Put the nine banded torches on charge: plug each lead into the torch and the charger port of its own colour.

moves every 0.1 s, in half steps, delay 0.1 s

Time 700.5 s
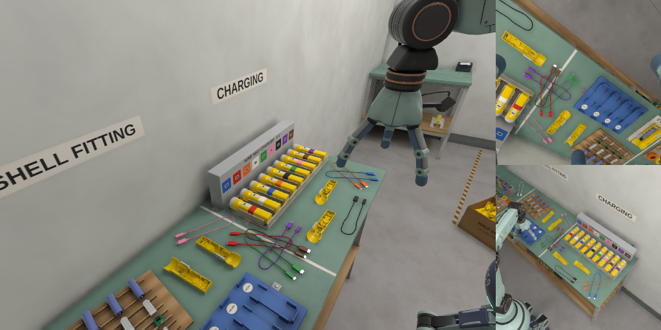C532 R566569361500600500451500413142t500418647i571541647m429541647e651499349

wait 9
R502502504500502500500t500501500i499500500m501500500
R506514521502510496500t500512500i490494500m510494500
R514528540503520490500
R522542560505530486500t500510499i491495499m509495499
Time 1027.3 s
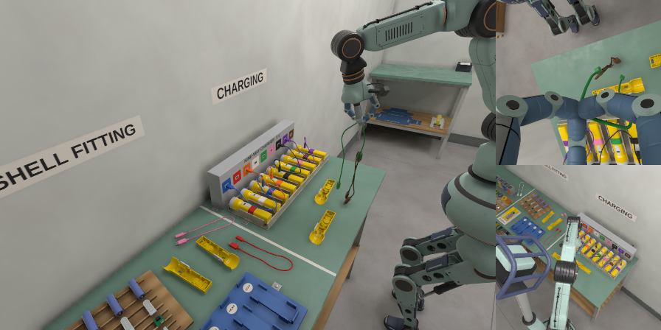C532 R591586445538593503408538492000t500495633i507503631m493502631e653511442

R525552529
R523548532
R521548534502502500500
R519550532
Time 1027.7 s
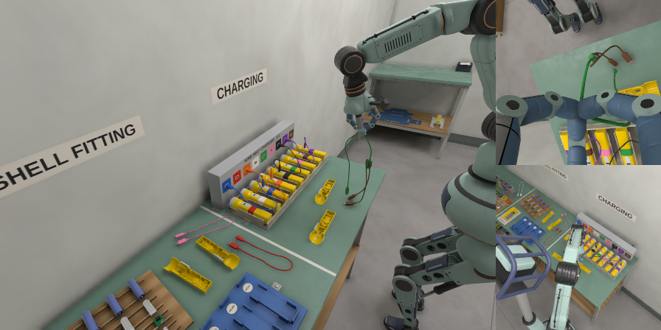C532 R597598452538593503408538493000t500495633i507503631m493502631e655510444

R517552532
R513552531
R513554531
R511554531500502500500
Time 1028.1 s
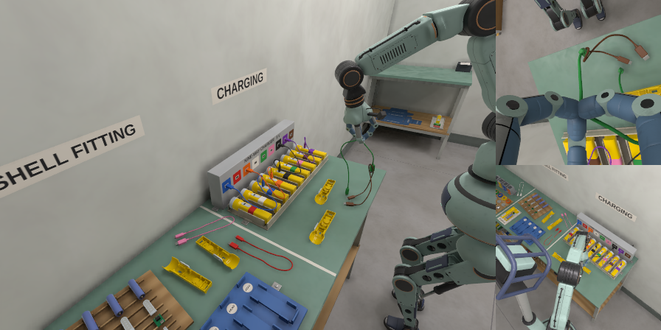C532 R600609458538593503408538493000t500495633i507503631m493502631e654511447

R509554531
R509556529
R509556527
R507556529500500502500
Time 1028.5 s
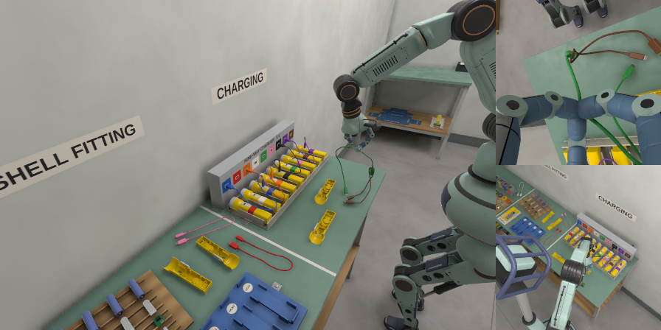C532 R603621465538592502408538494000t500495633i507503631m493502631e650514450

R505556529
R507556529
R507556527
R505554527500502500500
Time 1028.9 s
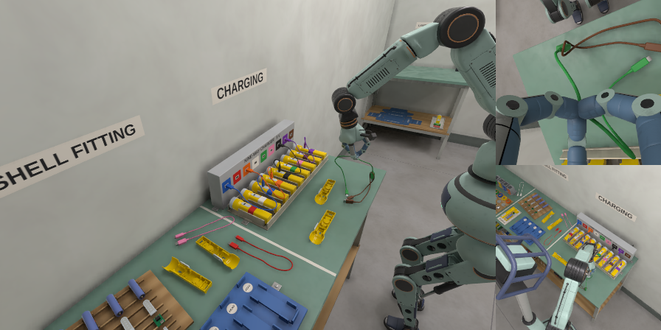C532 R604634471537593502408538494000t500495633i507503631m493502631e646519454

R505552527
R506548525
R506540521
R505530515
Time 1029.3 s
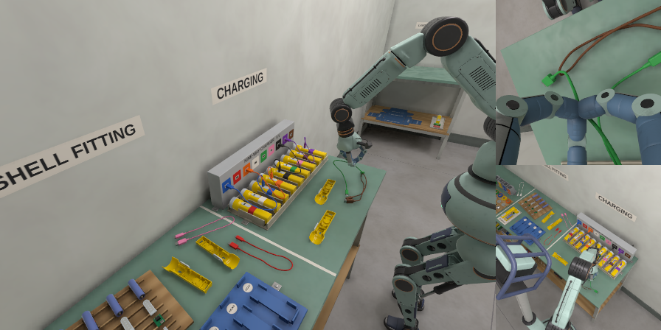C532 R606645477538593501408538495000t500495633i507503631m493502631e641524458

R503522510
R501514506
R500506504
hold
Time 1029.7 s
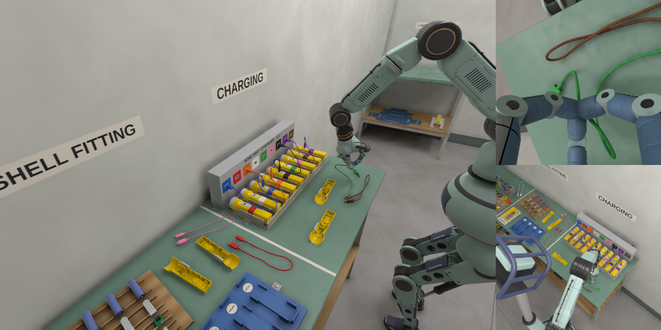C532 R606649479538593502408538495000t500495633i507503631m493503631e639527460

hold
hold
R495502510500494500500
R492504521500484500500
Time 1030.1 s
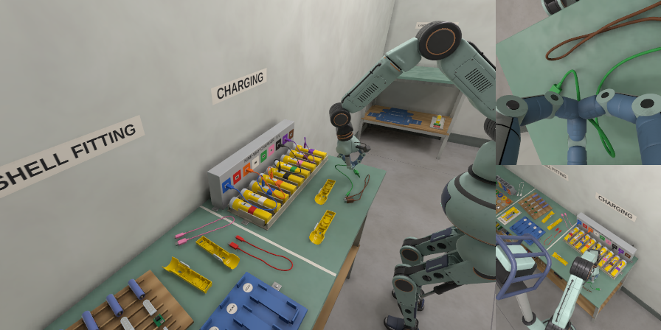C532 R606649479538593502407538494000t500495633i507503631m493503631e639527460

R487506533500474500500
R484508541502464500500
R482512542502454500500
R482518542500446500500
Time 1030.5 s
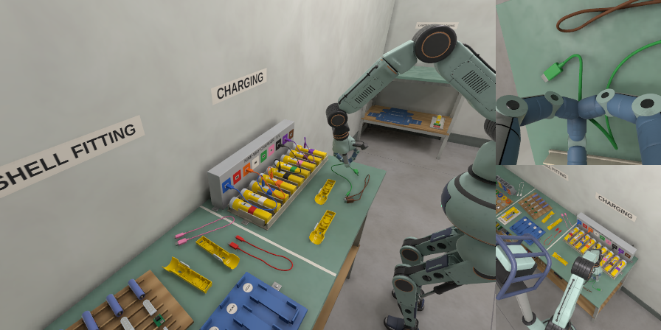C532 R602651488536593512413538469000t500495633i507503631m493503632e637530462

R482524538500450500500
R483526533502456500500
R486526523502466500500
R489522515500476502500
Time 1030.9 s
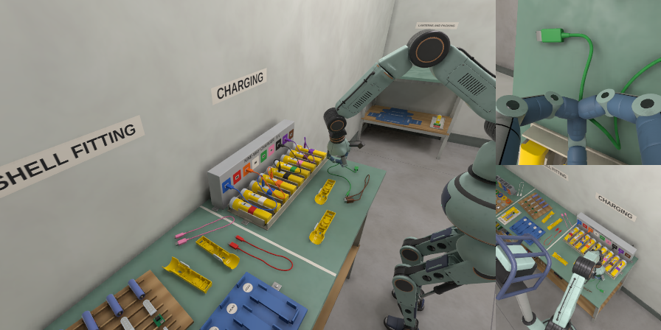C532 R599656495530593522426538444000t500495633i507503631m493503632e635533463

R493518509500484502500
R497514506500492500500
hold
hold
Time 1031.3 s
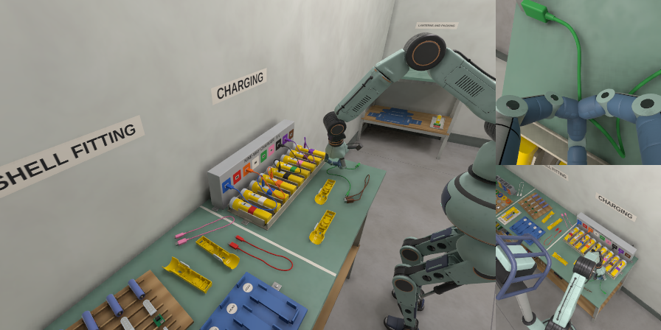C532 R597660497528593525432537437000t500495633i507503631m493503632e634535463

hold
hold
hold
hold
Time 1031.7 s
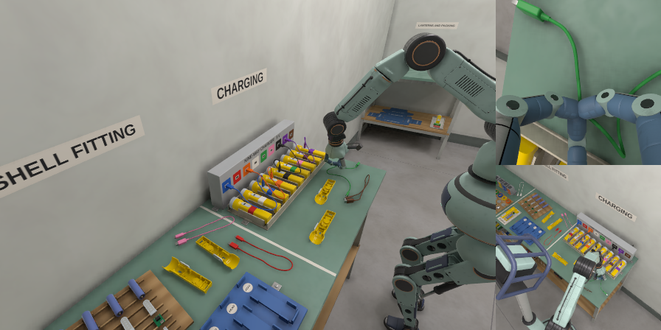C532 R597660497528593525432537437000t500495633i507503631m493503632e634535463

hold
R491500493
R481500484
R478500480
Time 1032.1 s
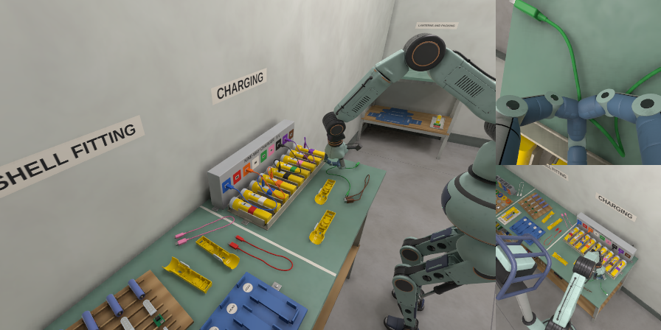C532 R596660496528593525432537437000t500495633i507503631m493503632e633536463

R480500480
R485500485
R491500489
R494500495
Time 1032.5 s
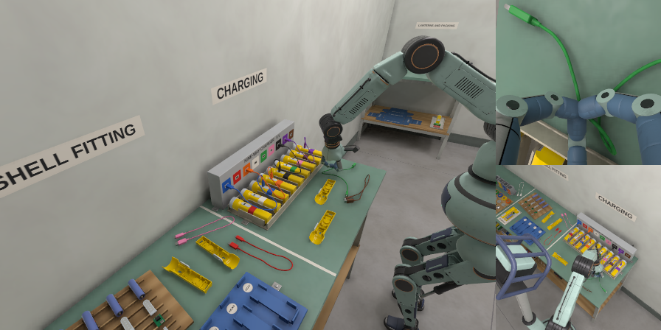C532 R592659492528593525432537437000t500495633i507503631m493503632e631537461

hold
hold
hold
hold
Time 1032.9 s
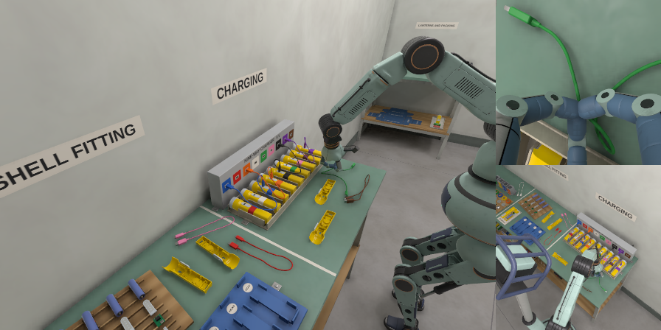C532 R592660492528593525432537437000t500495633i507503631m493503632e631537461

Rt500506494i491495493m510496493
Rt500497498i499500498m501501498
Rt500490501i506504501m494505501
Rt500489501i508506501m492506501
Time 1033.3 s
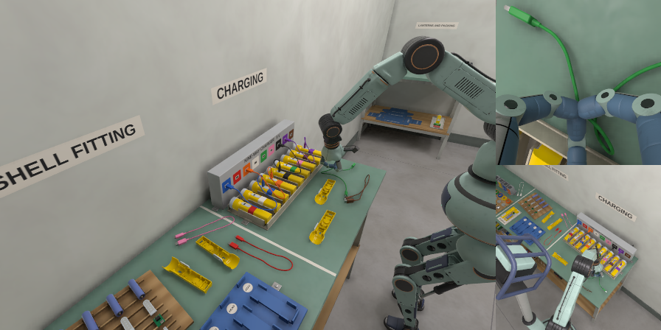C532 R592659492528593525432537437000t500492632i507503631m492503631e631537461

Rm493506502
Rm496503501
Rt500499499m499501500
R500498500
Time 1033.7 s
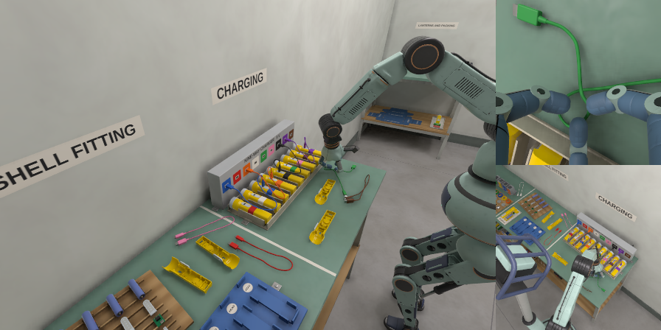C532 R592659492528593525432537437019t500483633i515509632m485509633e631537461

R502488500
R504476500
R518476504502498498500
R538482506507494495500
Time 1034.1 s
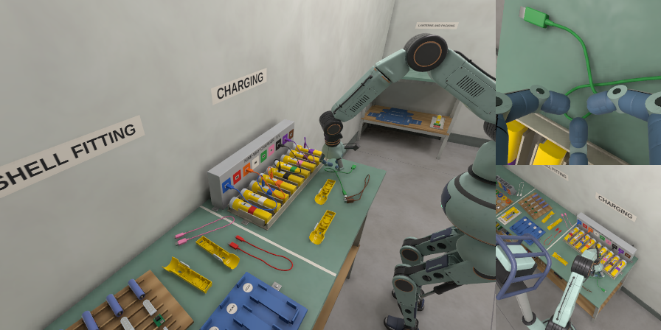C532 R593656492527593525432537437019t500483632i515509632m485509632e632535460

R551496509509492491500
R557506511511490489500
R557512511513488487500
R551512509513488487500
